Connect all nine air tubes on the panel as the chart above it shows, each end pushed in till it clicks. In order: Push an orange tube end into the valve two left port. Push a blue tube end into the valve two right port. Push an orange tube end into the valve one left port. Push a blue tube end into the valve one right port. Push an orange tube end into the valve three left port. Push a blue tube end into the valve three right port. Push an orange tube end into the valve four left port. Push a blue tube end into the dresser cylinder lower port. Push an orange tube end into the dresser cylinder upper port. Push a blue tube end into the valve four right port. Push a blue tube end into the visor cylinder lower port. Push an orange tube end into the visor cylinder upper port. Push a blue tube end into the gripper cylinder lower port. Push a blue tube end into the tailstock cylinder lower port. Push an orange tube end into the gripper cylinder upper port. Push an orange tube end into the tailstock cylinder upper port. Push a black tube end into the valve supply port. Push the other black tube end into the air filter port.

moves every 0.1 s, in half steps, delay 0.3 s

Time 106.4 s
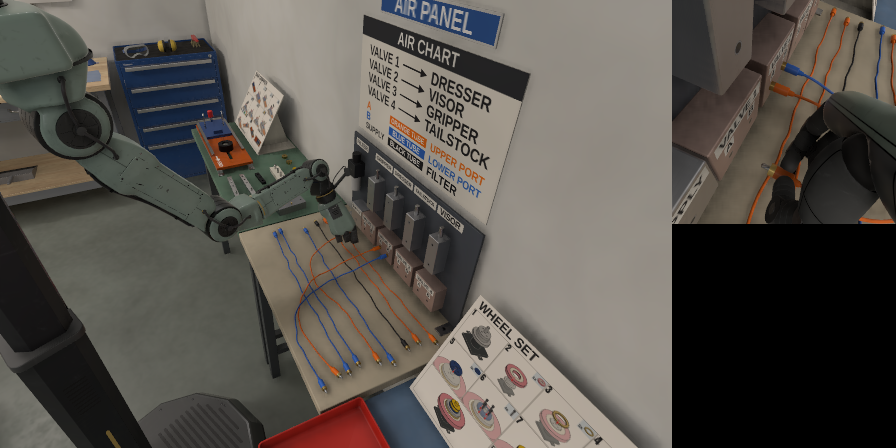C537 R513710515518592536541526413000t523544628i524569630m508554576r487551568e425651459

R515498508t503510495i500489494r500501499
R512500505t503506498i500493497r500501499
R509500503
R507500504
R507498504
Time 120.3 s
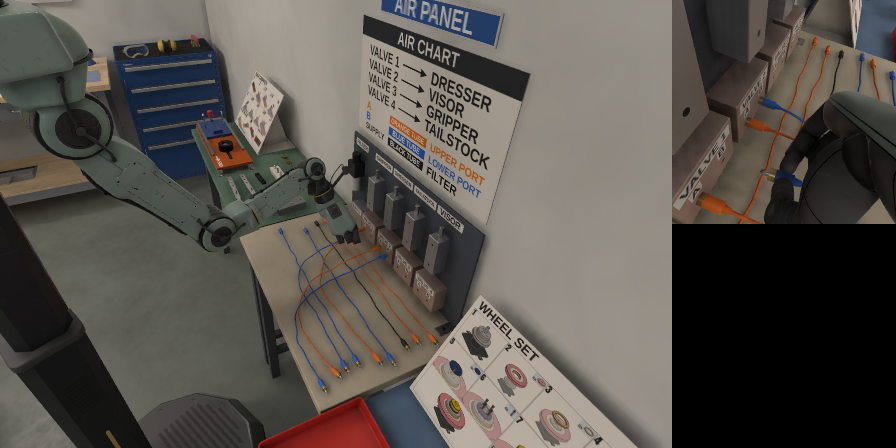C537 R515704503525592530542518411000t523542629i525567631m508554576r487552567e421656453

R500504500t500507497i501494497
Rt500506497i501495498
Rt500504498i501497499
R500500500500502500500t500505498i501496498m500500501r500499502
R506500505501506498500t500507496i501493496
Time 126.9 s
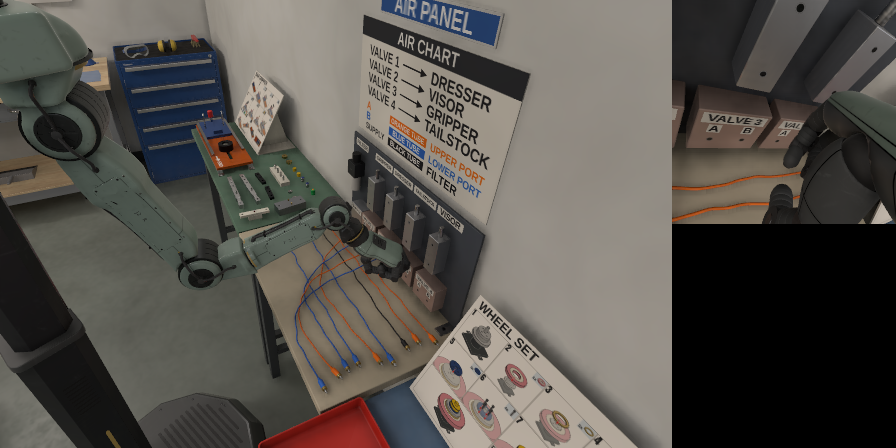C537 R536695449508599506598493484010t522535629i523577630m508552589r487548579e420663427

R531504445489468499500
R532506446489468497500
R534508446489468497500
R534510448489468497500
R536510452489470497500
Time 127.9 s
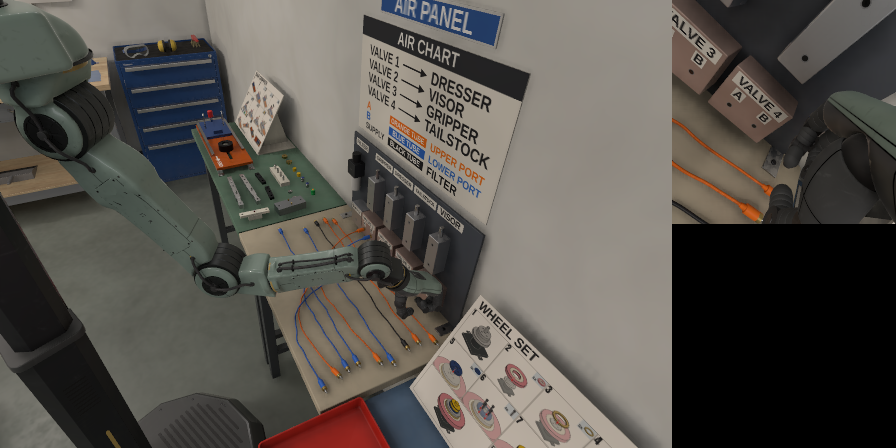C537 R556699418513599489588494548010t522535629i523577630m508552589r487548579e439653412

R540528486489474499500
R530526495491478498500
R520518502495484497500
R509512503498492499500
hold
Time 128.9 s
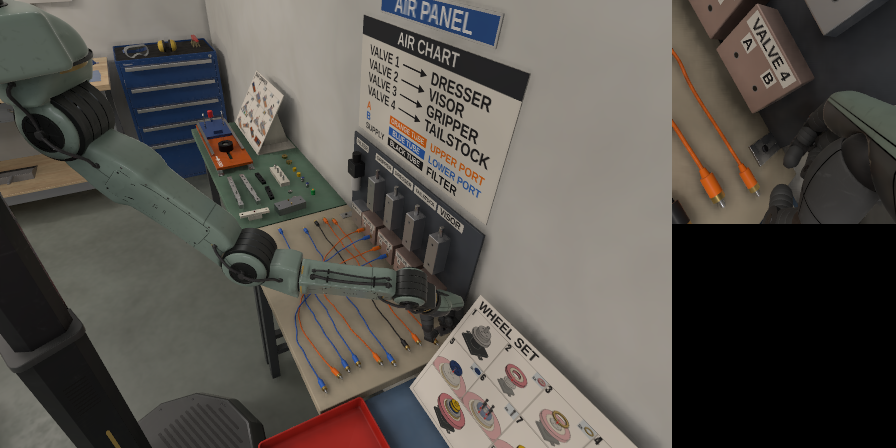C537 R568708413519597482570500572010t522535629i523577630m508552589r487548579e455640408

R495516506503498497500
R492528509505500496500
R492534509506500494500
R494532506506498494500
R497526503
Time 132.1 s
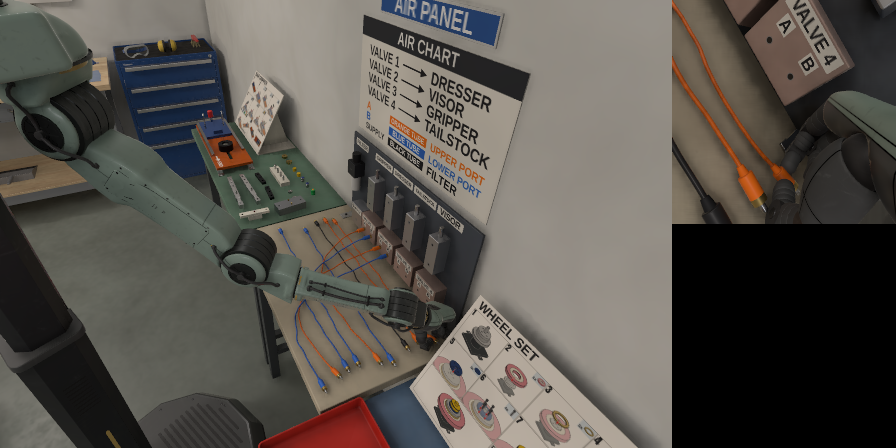C537 R567720415523596487568493573000t522541628i525567630m508552579r487549571e455640407

R480486498t501506498i500495499m500501499r500502499
R470482499t501504499i500498500
R461480501m500500501
R454478508500502500500i501497498
R448478514499504502500t502505498i501496498
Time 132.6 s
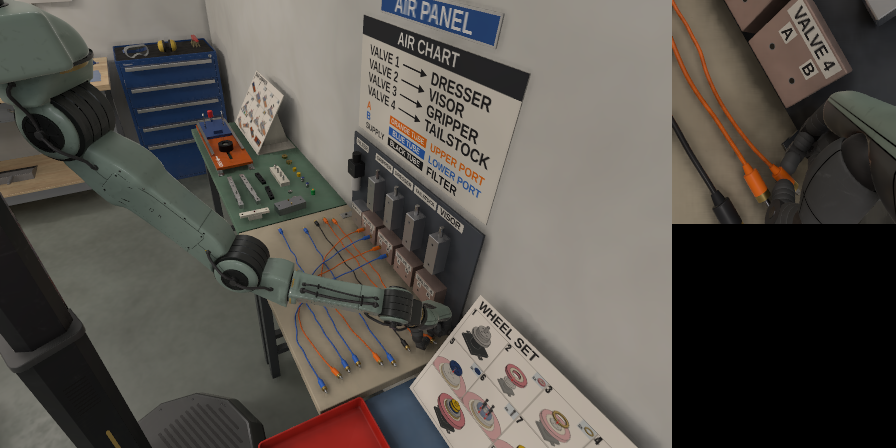C537 R562718415523596487568493573001t522541628i525567631m508554576r487552568e448646408

R441482520t502506497i501495497m500501499
R439486527499502502500t502507497
R439490533499502504500i501494497
R438492538499502504500
R439496539497504505500t501508497i501493497
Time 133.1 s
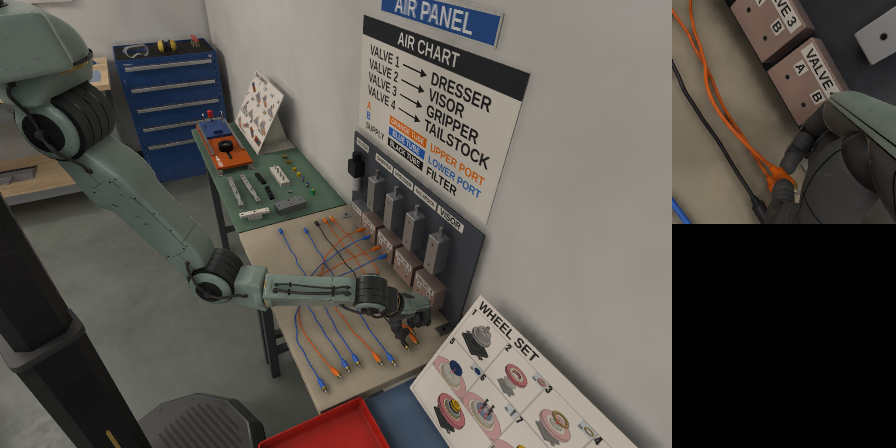C537 R547713419522596486570494571001t522541628i525567630m508554576r487552568e431658411

R441500539497504505500
R445502538499502504500
R446508537499502504500
R452510533499502504500
R457514530
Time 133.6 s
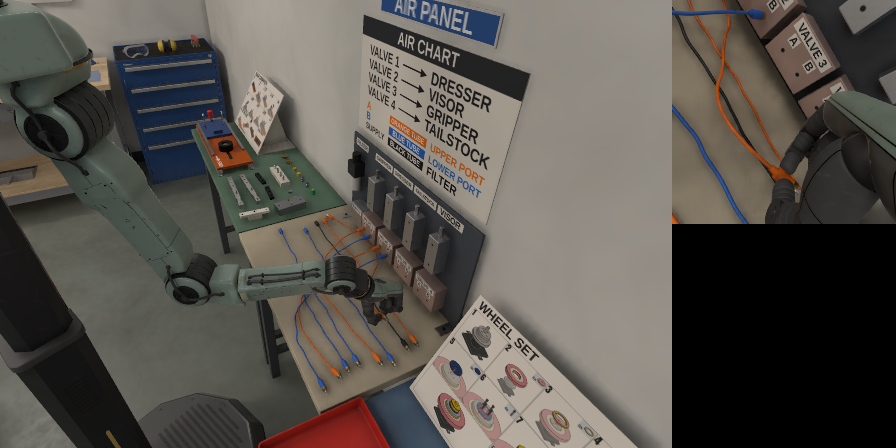C537 R530712429518597484572498569000t522541629i525567631m508554576r487552568e416665416

R469514516
R489514499t502506498i501496498
R511512482501500502500t502505498
R528510469t501504499i500497499m500499501
R538506459t501504498r500499501
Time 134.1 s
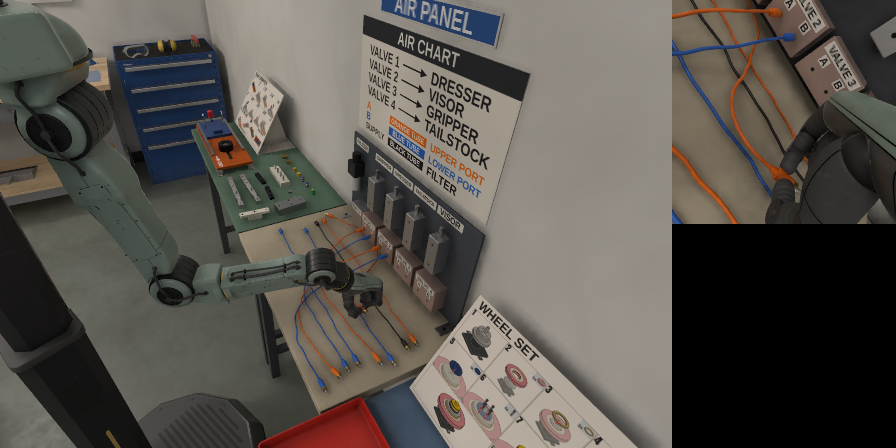C537 R521715435517597483573499568000t522542629i525567631m508554576r487552568e407667417

R540506459m500499502
R538506459
R535506462i501496498
R528506469t501506497i501495497m500501499
R520510477t502505498i501496498r500501499
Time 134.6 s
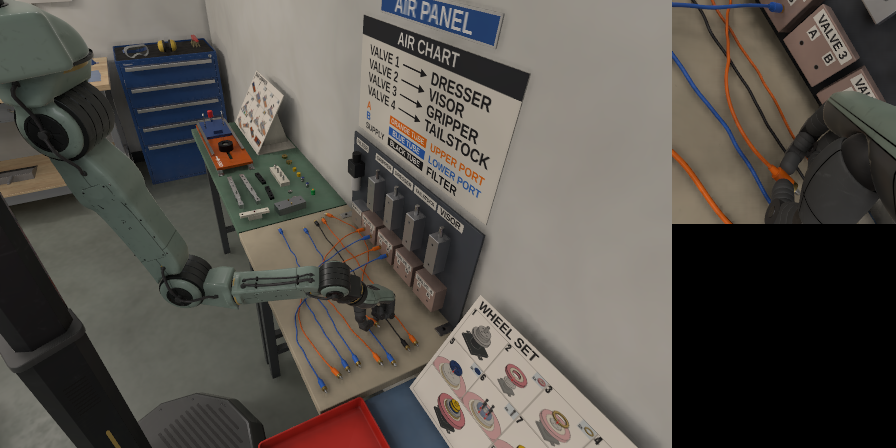C537 R529717425516597483573500568000t522541629i524568631m508553577r487551569e415665415

R511508488t501504498
R503506495i500497499r499500500
R500504500m500499501r500499501
hold
R500500500r500500501
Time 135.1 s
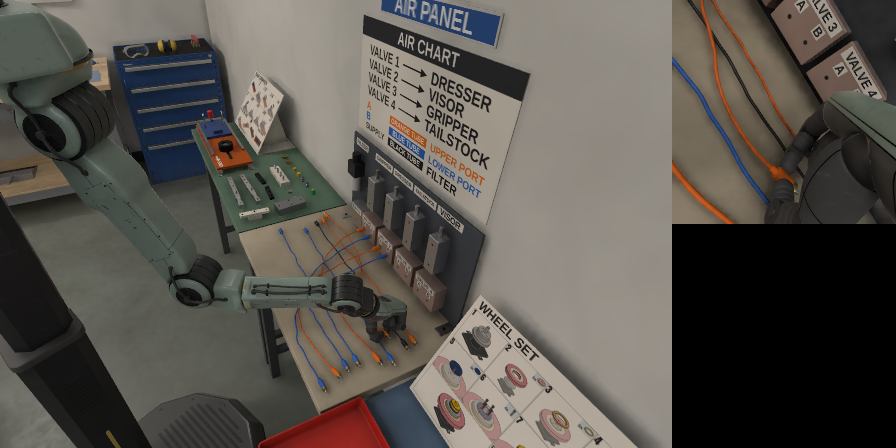C537 R535720419516597484573500568000t522541629i525567631m508554577r487552568e422662413

Ri501496498m500500501r500500501
hold
hold
hold
R499498502
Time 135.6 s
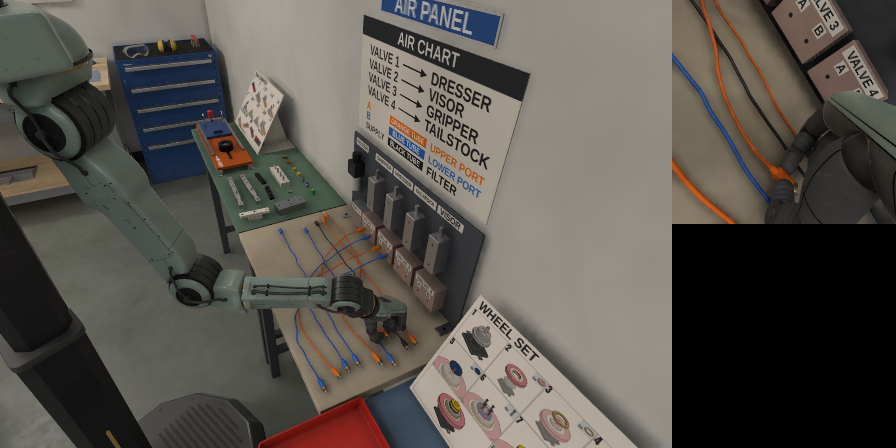C537 R535720419516597483573500568000t522541629i525567631m508553578r486551570e422662413

hold
hold
hold
hold
hold
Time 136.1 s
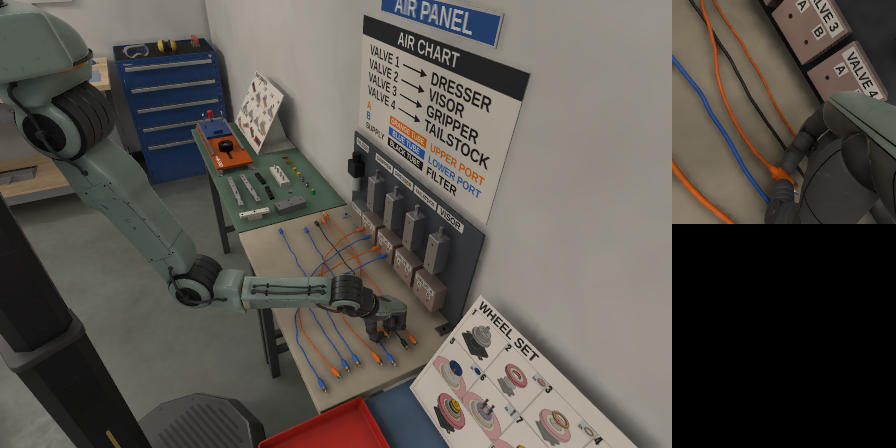C537 R535720419516597483573500568000t522541629i525567631m508553578r486551570e421663413

hold
Rt500502499i500498499
Rt500501500i500499500
Rt500499500i500501500
hold
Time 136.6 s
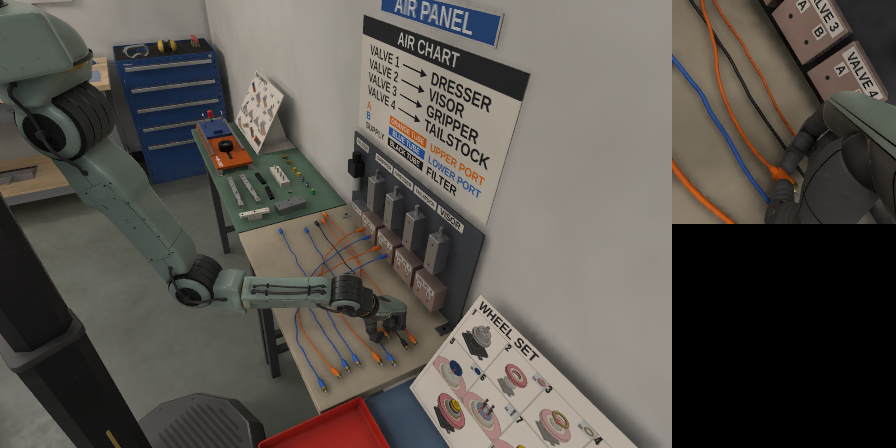C537 R535720419516597483573500568000t522541629i525567631m508553578r486551570e421663413

R499500498t500499500i500501500
Rt500499500i500501500
Rt500495499i499506499
Rt501492500i499510499m500499505r500499505
Rt500492500i498510499m500500507r500499506
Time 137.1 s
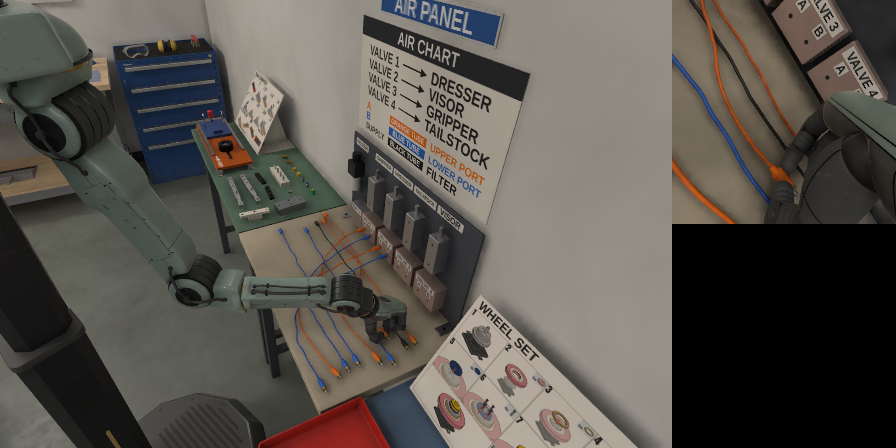C537 R535720419516597483573500568003t522539629i525569631m508553578r486551570e421663413

Rt500496500i499506500m500500507r500499506
Rt500499500m499500506r500499505
Rr500499504
R500496500
R500492500m500500501
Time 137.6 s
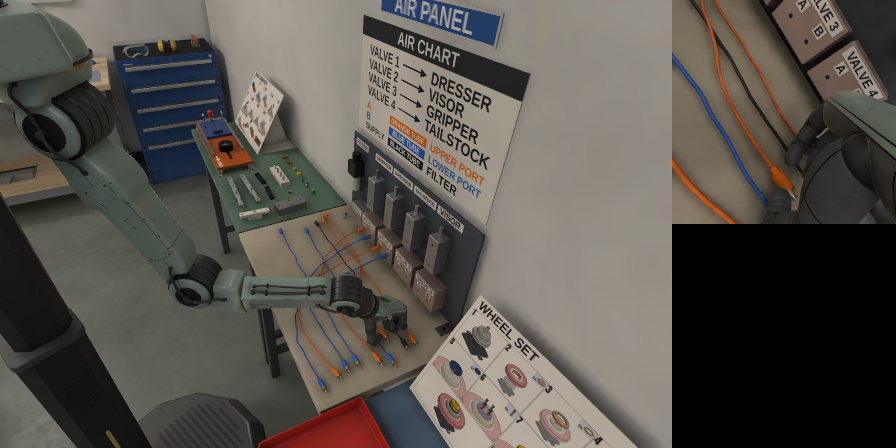C537 R535720419516597483573500568016t522531629i523581630m508553587r487549577e421663413

R500486500
R498480501500502500500
R498478501500506500500
R500482500502514501500
R500488500506522505500
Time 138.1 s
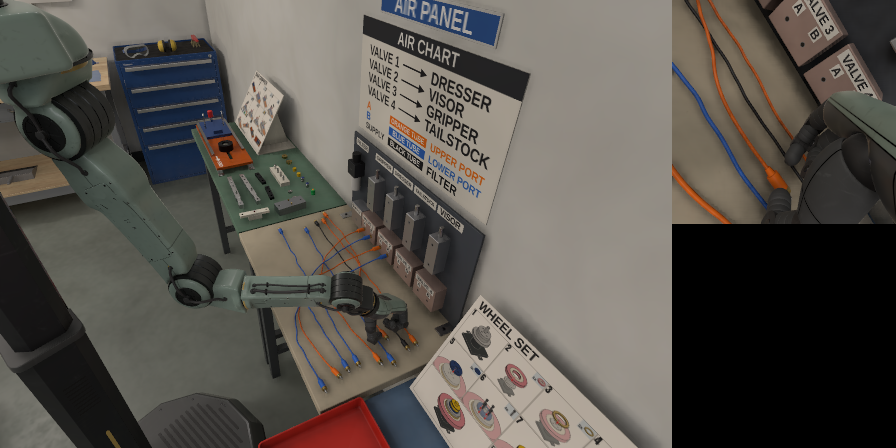C537 R535717419516597483573500568016t522531629i523581630m508552589r487548579e421663413

R500492500506530505500
R498496501506534505500
R498496501507534504500
R500496500507534504500
R498496501507536504500
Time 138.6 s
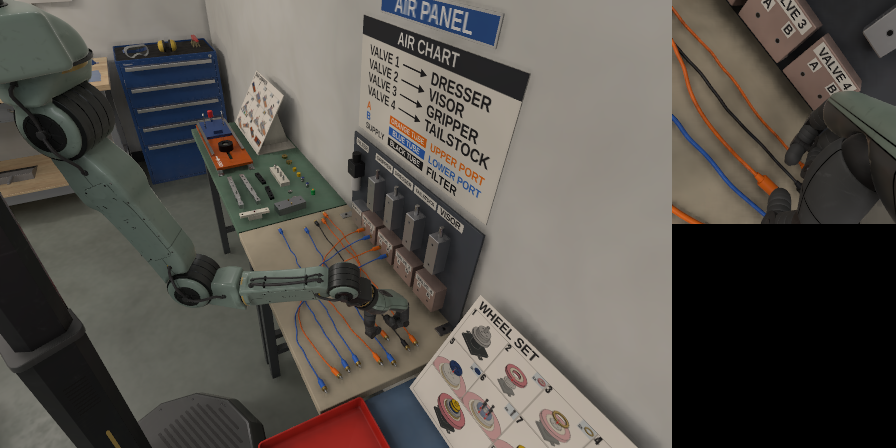C537 R534714419510598484585500552016t522531629i523581630m508552589r487548579e420663414

R498496499507536502500
R498498499507534502500
R496498501509534502500
R496498501508534500500
R496498501506534500500
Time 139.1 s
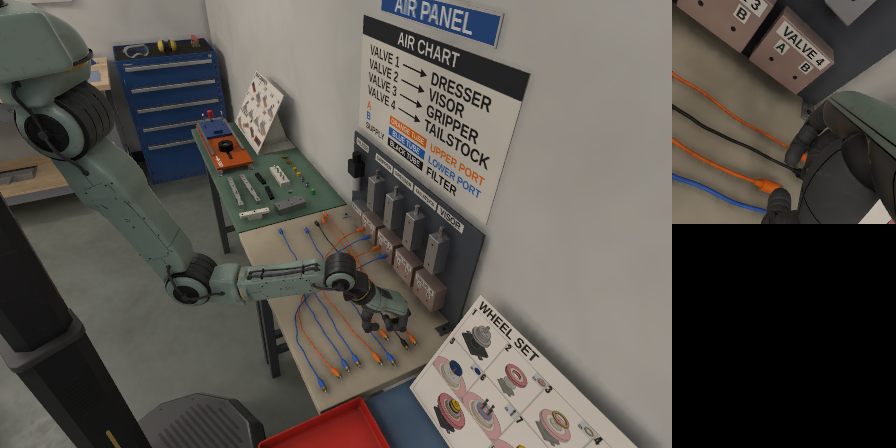C537 R533713419502600491598500518016t522531629i523581630m508552589r487548579e418664416

R496496501506534500500
R498496501508534500500
R498498499508534500500
R496498499508534498500
R494498502508534498500
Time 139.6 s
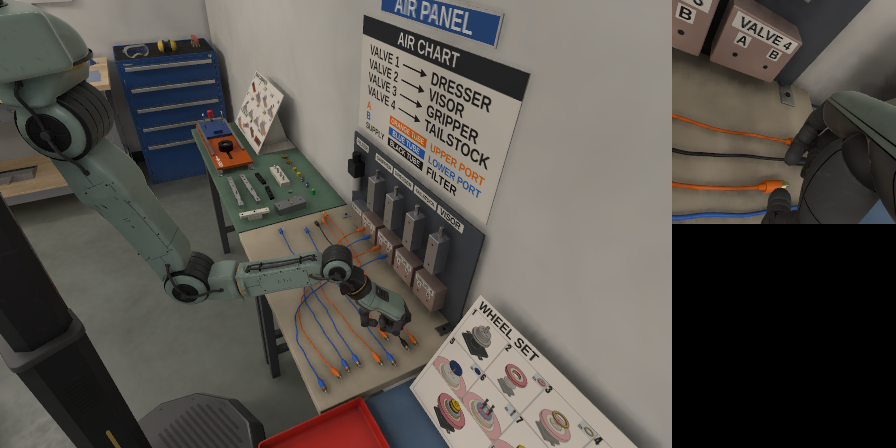C537 R532712419500600498599500488016t522531629i523581630m508552589r487548579e417664417

R496498501506534498500
R498496501505534496500
R496496501507534496500
R496498499507534496500
R496498501507534496500
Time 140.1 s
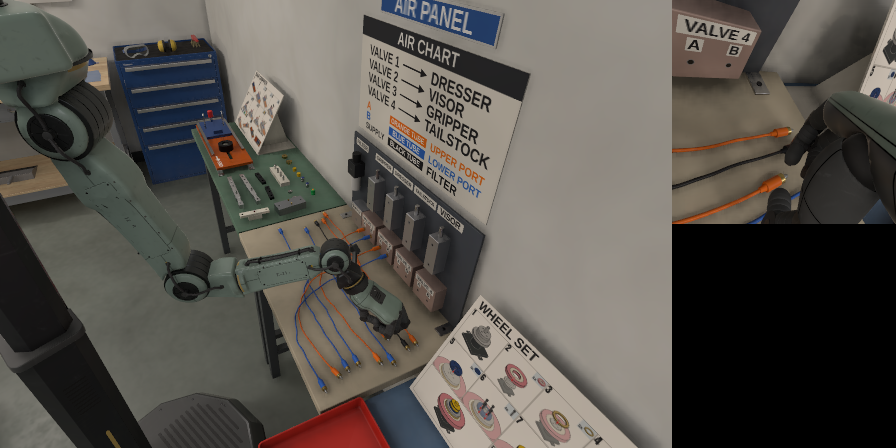C537 R532711420503600505590500456016t522531629i523581630m508552589r487548579e416665419

R496498501505534496500
R495498504505534494500
R497498503505534494500
R494498502505534494500
R496498501505534494500
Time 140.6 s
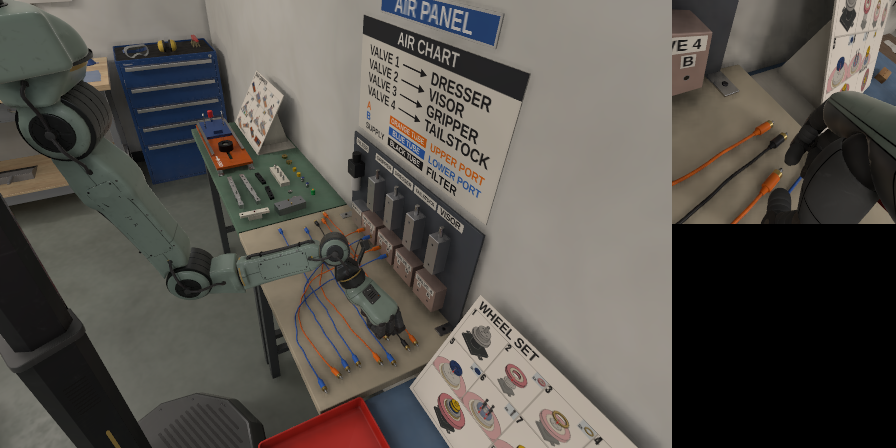C537 R531711420510599510570500429016t522531629i523581630m508552589r487548579e416665421

R496500501505534494500
R496498501504534493500
R495500504502534493500
R495498504502532493500
R497498503502532493500
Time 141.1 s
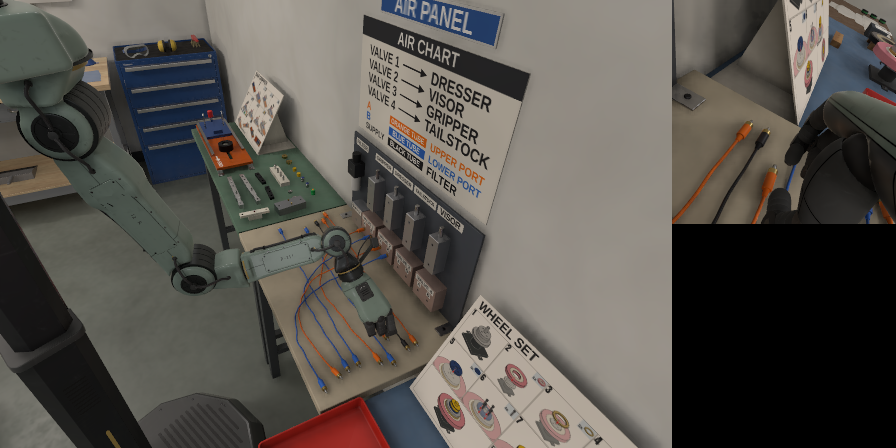C537 R530710421521597509540500408016t522531629i523581630m508552589r487548579e418664424

R497500503502534493500
R497498503500534494500
R495498504500534494500
R495500504500534492500
R497500503500534492500
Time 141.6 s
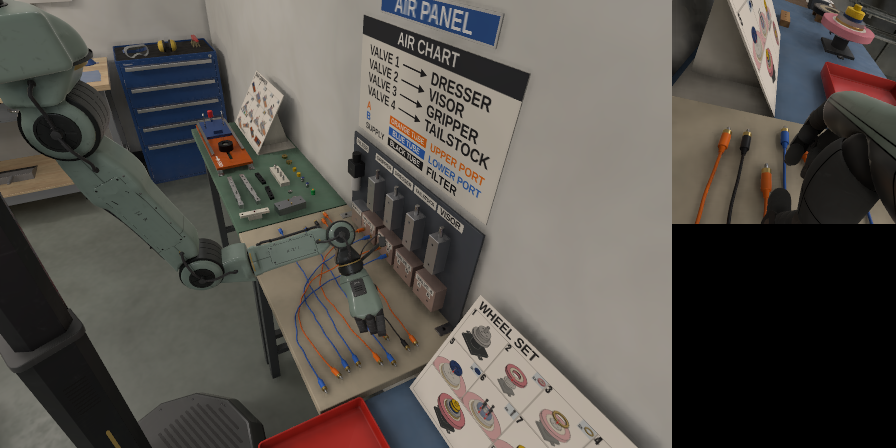C537 R529710421530595503509500400016t522531629i523581630m508552589r487548579e422662427

R497500503498534494500
R495502504498530494500
R497502503498524494500
R496502501499516498500
R498502499500508500500
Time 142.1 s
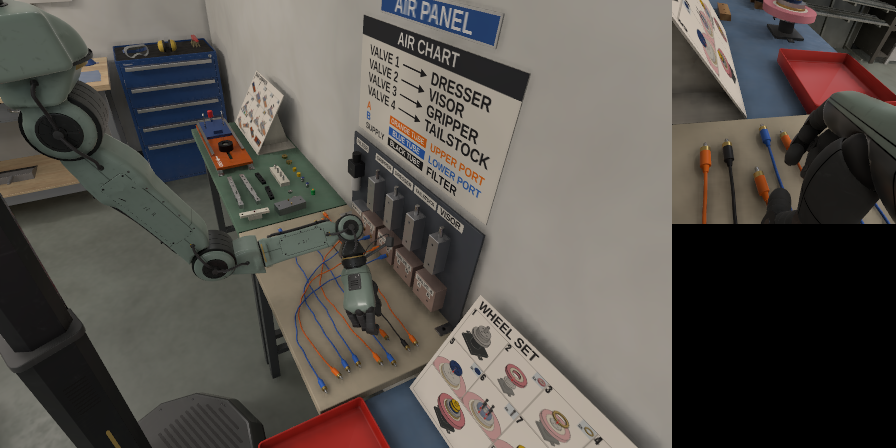C537 R528710421536593492479500402016t522531629i523581630m508552589r487548579e427659431

R498502501
hold
hold
hold
R511510495500502500500
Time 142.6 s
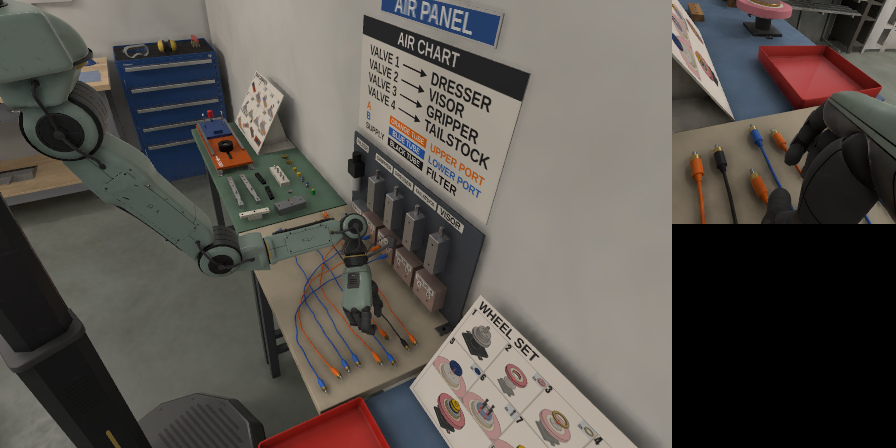C537 R528710422537592488469500405016t522531629i523581630m508552589r487548579e430657432

R520518492500506500500
R527522492500508500500
R525526492500506500500
R517524495502504499500
R506522498
R502518501500500500500
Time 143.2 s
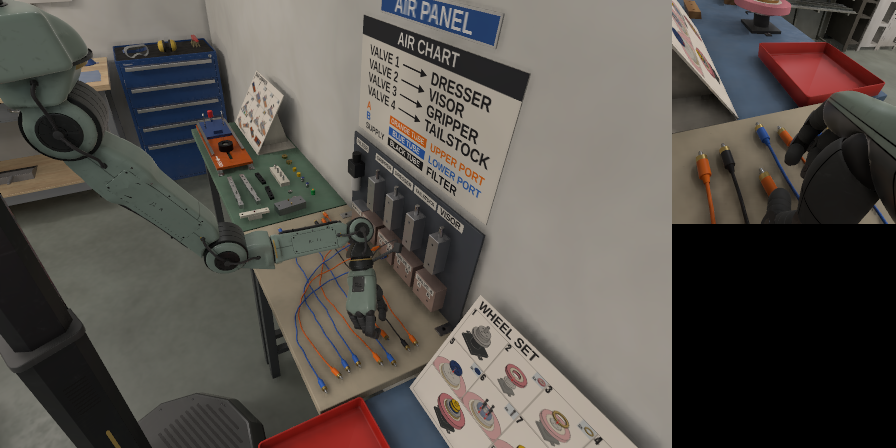C537 R532714420537592486465500406016t522531629i523581630m508552589r487548579e438653433

R503514503
R507510504
R506508505
R503502503
hold
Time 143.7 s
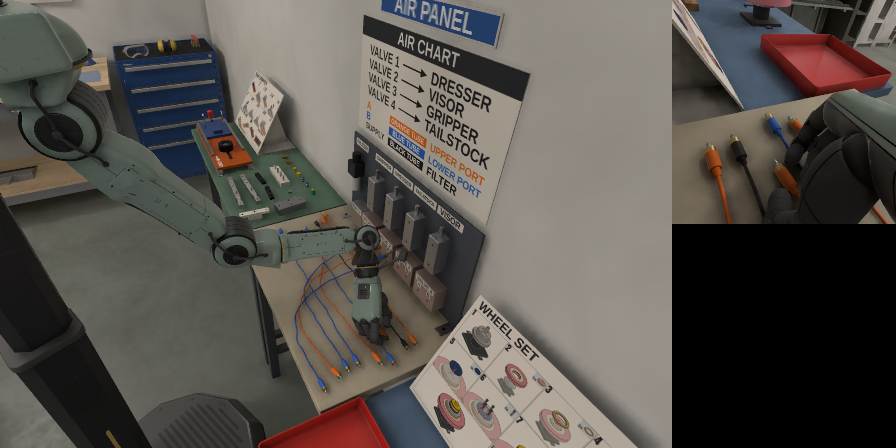C537 R534720420536592486464500407016t522531629i523581630m508552589r487548579e441650434

hold
hold
hold
hold
Rt500503500i501497500
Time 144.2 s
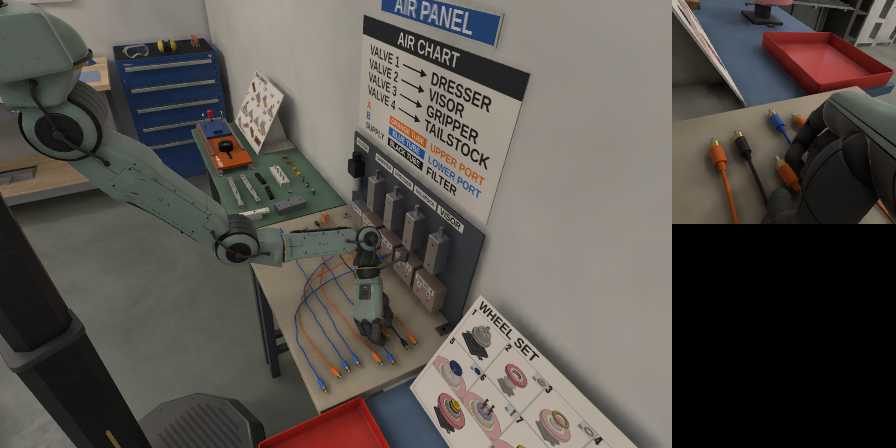C537 R535720420536592486464500407016t522531629i523581630m508552589r487548579e441650434

R500502500t500505500i501495500
hold
Rt500503500i500497500
hold
Rt500502500
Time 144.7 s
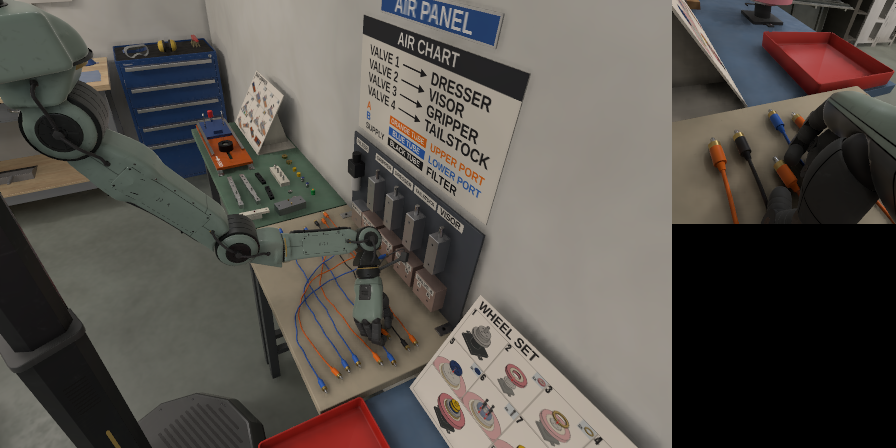C537 R535721420536592486464500407011t523535629i524577630m508552589r487548579e442650434

Rt500499499i500497499
Rt500502498i501495498m500500497r500500497
Rt500504497i501493497m500500496r500500496
Rt500504498i501495498m500500496
Rt500502500i500497500m500500496r500500497
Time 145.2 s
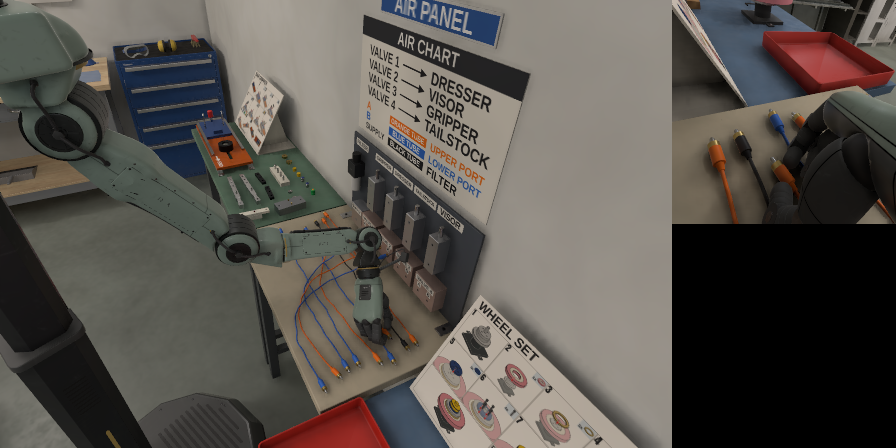C537 R535721420536592486464500407007t523537629i524575630m508552589r487548579e442650434

Rt500500501i500499501m500500496r500500497
R500502500i500500501m500500496r500500497
Rt500500501m500501497r500501497
Ri500500501m500501500r500501499
Rm500500503r500501501
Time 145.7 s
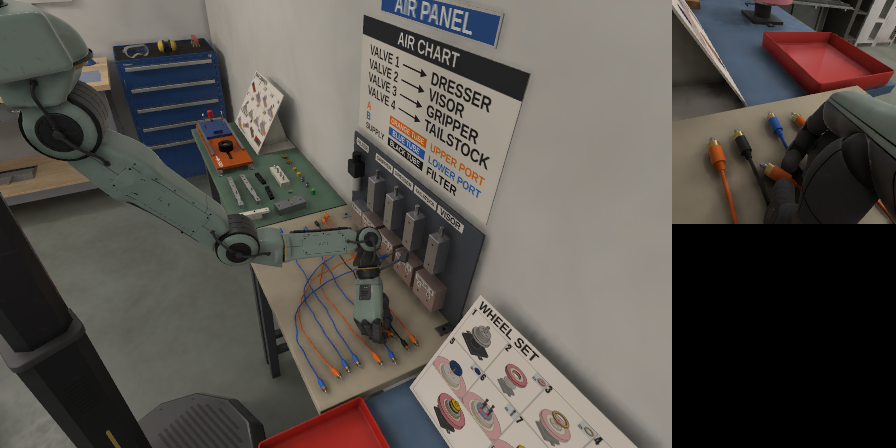C537 R535721420536592486464500407002t523540627i525569629m508552582r487549573e442650434

Rm500499504r500500503
Rm500499504r500499504
Rt500500501m500500503
Rr500500502
Rt500502500i500498500m500500502
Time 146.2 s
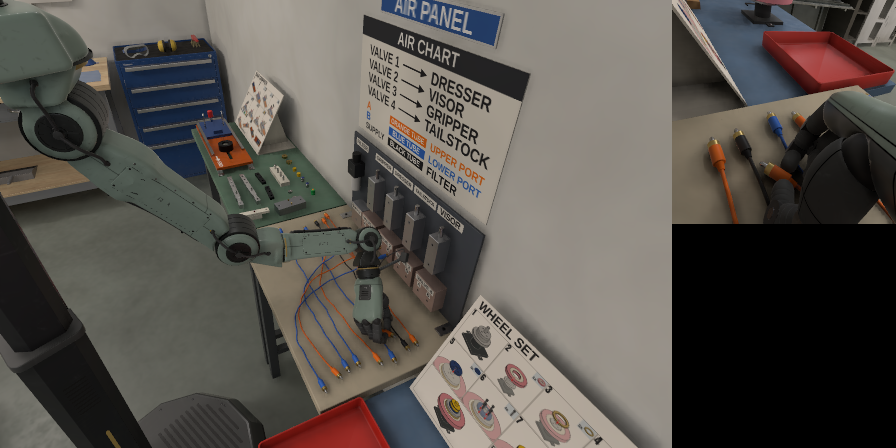C537 R535721420536592486464500407002t523540628i525569630m508552583r487549574e442650434

Rt500505498i500495498m500500499r500500499
Rt500507497i501493497m500500496r500500497
Rt500507497r500500497
R500500500m500500496r500500497
R501500502m500500496r500501497
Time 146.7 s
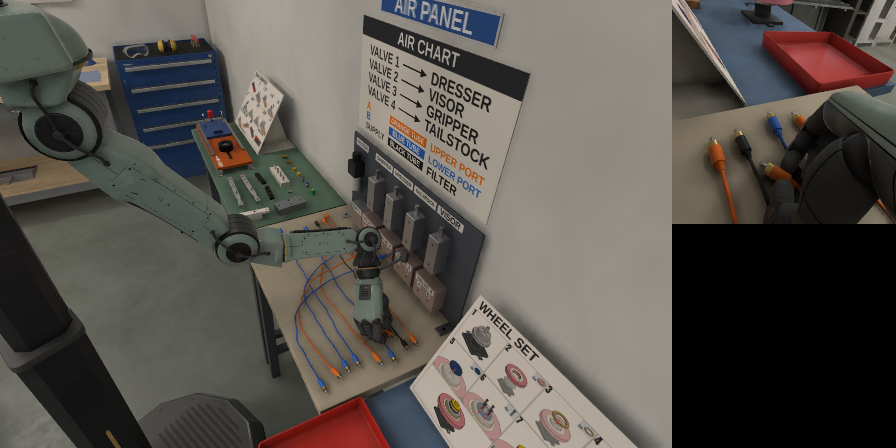C537 R535721420536592486464500407001t523540628i524569630m508552586r487549576e442650434

Rt501506498i501494497r500501497
Rm500500497r500501497
hold
Rt501506498m500501498r500501498
hold
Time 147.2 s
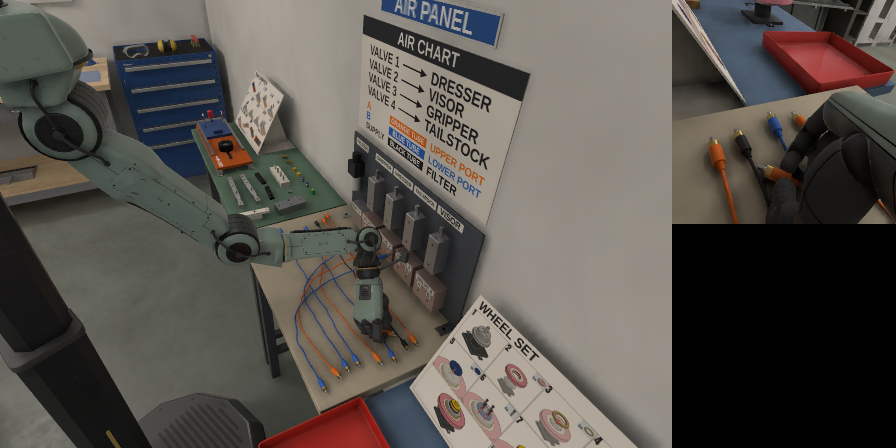C537 R535721420536592486464500407000t522542627i525568630m508552579r487550571e442650434

R500496500
R500490500500498500500
R500480500502496499500
R498468501504494499500
R496458501504492501500
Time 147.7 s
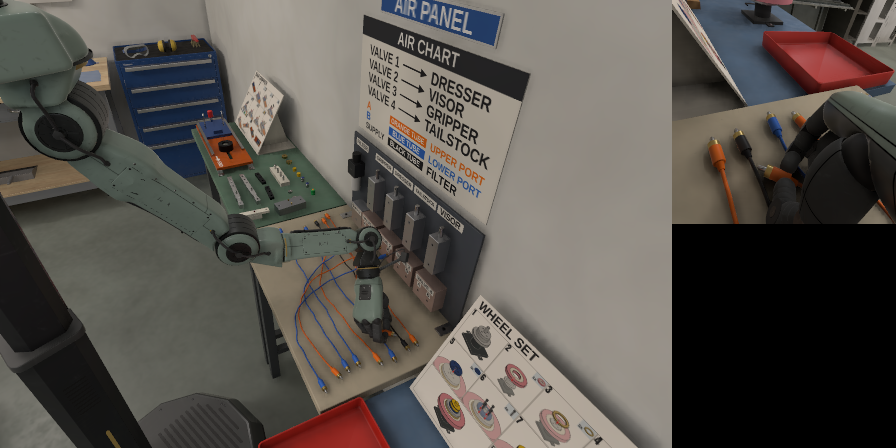C537 R535720421536592486464500407000t521542627i525568630m508553576r487551568e442650434

R498448501504488501500
R499440502507484502500
R495430506511480501500
R493422511513476500500
R491416517513474500500
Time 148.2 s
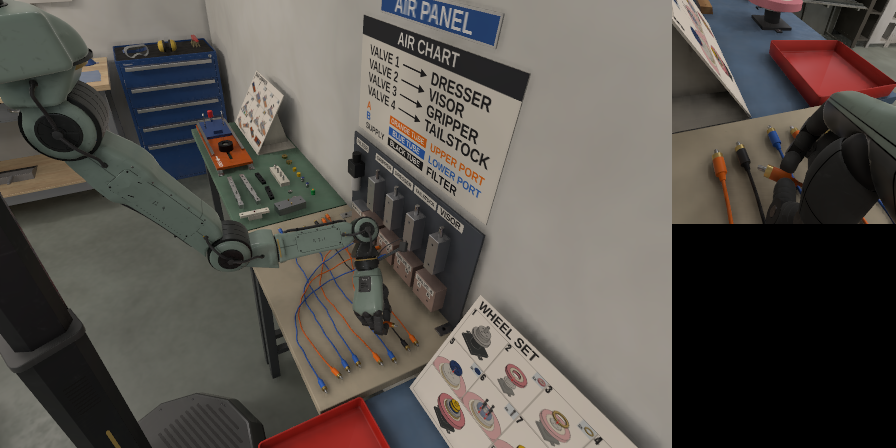C537 R535709421537593493472504404000t521542628i525568630m508553576r487551568e435655432

R489418524513472502500
R487426533513472502500
R484436543513474502500
R481448556513474502500
R482468566513474502500
